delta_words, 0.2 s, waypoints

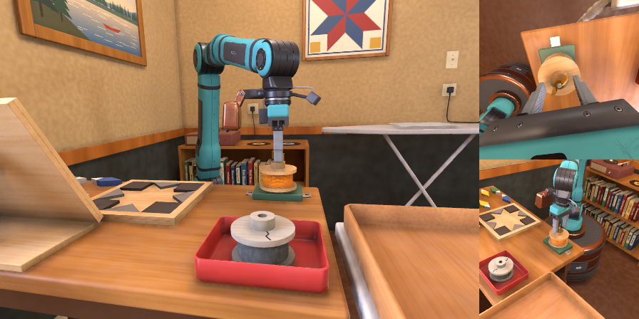R 92 117 661, 0 100 0, -12 0 -99, 54. Camera 1023, -1 19 98, 100 3 0

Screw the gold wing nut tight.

R right 0 ccw 36
